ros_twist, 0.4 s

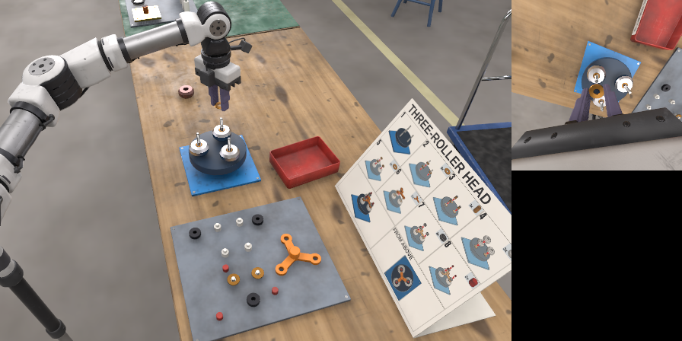R 632 497 172, 0 0 -100, 76 -66 0, 25. Base. Camera 706 -386 842, 2 69 -72, 100 -2 1

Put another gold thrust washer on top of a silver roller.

twist: {linear: {x: -0.002, y: 0.000, z: -0.068}, angular: {x: 0.00, y: 0.00, z: 0.00}}
gripper: {position: 0.015}
cmd_vel: {linear: {x: 0.000, y: 0.000}, angular: {z: 0.000}}
